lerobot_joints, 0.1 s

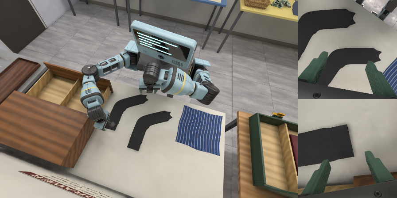R joints 132 39 -90 80 97 -98 129, 599 -260 71, -6 0 -100, 100 5 -6, 65. L joints 155 7 -77 82 -51 105 -75, 399 -36 292, -16 -9 -98, -33 94 -3, 71. Torso joints 276. Base. Camera 839 70 969, -50 -11 -86, -29 96 5
{"right_j1.pos": 132.3, "right_j2.pos": 38.7, "right_j3.pos": -89.9, "right_j4.pos": 79.5, "right_j5.pos": 97.0, "right_j6.pos": -98.3, "right_j7.pos": 128.6, "right_grip.pos": 59, "left_j1.pos": 154.7, "left_j2.pos": 6.9, "left_j3.pos": -76.6, "left_j4.pos": 81.7, "left_j5.pos": -51.5, "left_j6.pos": 104.8, "left_j7.pos": -74.9, "left_grip.pos": 64, "t1.pos": 276.2, "forward.pos": 0.0, "left.pos": 0.0, "turn_left.pos": 0.0}

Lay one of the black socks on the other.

{"right_j1.pos": 130.0, "right_j2.pos": 38.1, "right_j3.pos": -90.7, "right_j4.pos": 78.4, "right_j5.pos": 95.7, "right_j6.pos": -95.8, "right_j7.pos": 127.8, "right_grip.pos": 40, "left_j1.pos": 151.0, "left_j2.pos": 9.1, "left_j3.pos": -79.7, "left_j4.pos": 92.3, "left_j5.pos": -51.4, "left_j6.pos": 93.9, "left_j7.pos": -64.4, "left_grip.pos": 60, "t1.pos": 276.1, "forward.pos": -0.3, "left.pos": 0.2, "turn_left.pos": 0.0}
